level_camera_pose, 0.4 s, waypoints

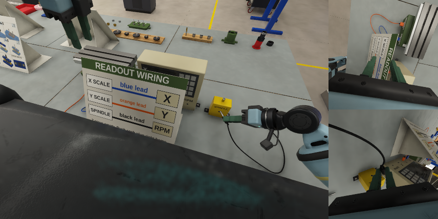R 251 461 292, -61 67 42, -78 -59 -18, 13. L -241 205 407, -15 99 5, 30 -1 95, 40. Base. Head 17 54. Camera 574, 0 80 59, 100 0 0
R563615323439567542422441482013 L440551352485599505530499595040 B500500500 E500500

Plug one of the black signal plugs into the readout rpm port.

R546620329445554564437423510000
